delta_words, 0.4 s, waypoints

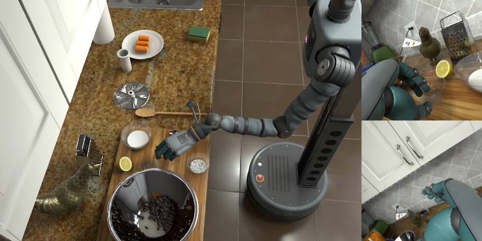R 219 681 1015, -39 23 -89, -92 -13 37, 96, tips 15 -12 123, 21 106 124, 4 106 125, -13 107 122, -28 104 102. L -121 1181 683, -57 81 -11, 66 53 53, 16, tips 15 -32 124, 23 -62 125, 6 -62 125, -10 -41 65, -22 -39 57. Camera 2169, -4 82 57, 100 4 0

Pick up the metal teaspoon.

R right 0 tipaway 0 L right 12 up 43 away 2 open 1t500500501i499500500m500500500r500500501l500500502
